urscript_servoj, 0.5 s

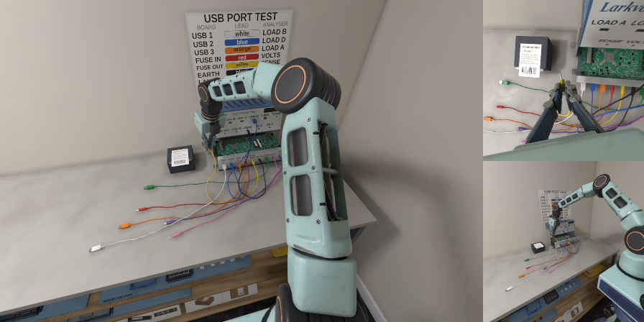R joints 20 49 43 76 -36 49 8, 700 86 1027, 29 11 -95, 33 -95 -1, 9. Torso joints 411. Base. Camera 1 115 1555, 72 -18 -67, -24 -97 0
servoj([0.3422, 0.8589, 0.7471, 1.3350, -0.6304, 0.8568, 0.1468])
rq_move(239)
set_torso([0.411])
set_base([0.000, 0.000, 0.0000])

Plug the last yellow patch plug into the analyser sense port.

servoj([0.3093, 0.9468, 0.6128, 1.0917, -0.6051, 0.9404, 0.2952])
rq_move(255)
set_base([0.000, 0.000, -0.0001])
